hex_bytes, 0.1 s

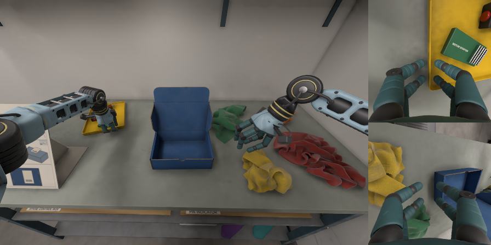R 203 361 312, -43 90 -1, -90 -43 -1, 24, tips 18 -20 131, 19 20 131, -19 20 131, -19 -20 131. L -368 483 524, -8 97 25, -29 -26 92, 16, tips 18 16 131, 19 -16 130, -19 -16 131, -19 16 131. Base. Camera 1327, 0 65 76, 100 0 0

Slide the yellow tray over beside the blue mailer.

800800800800800800C82800800800800800800800800800800800800800800800800800800D86800800800800800800800800800800800800800800800
